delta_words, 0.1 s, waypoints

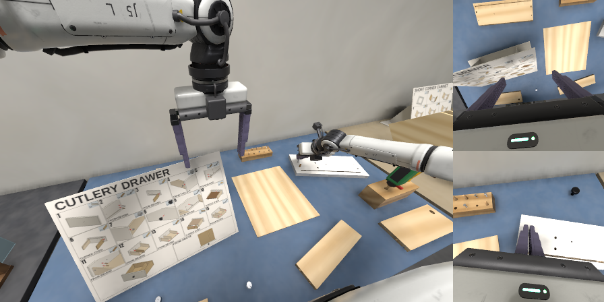R 371 508 570, 2 81 59, 100 0 -5, 5. L -29 251 286, 0 100 0, 95 0 31, 128. Base. Camera 566, 0 64 77, 100 0 0

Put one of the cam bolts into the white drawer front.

R down 3 tipaway 0 open 19 L right 0 B500500500
